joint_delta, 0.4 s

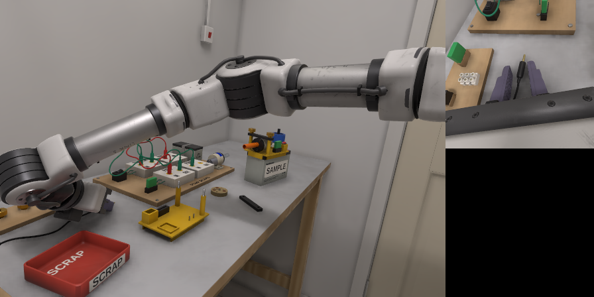R joints 14 87 -115 71 -128 103 132, 867 23 795, 28 -79 -55, -94 -34 0, 27. Torso joints 622. Base. Camera 377 411 1079, 46 -86 -23, -86 -49 10

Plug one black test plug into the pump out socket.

R500500500500500500500473 B500500500
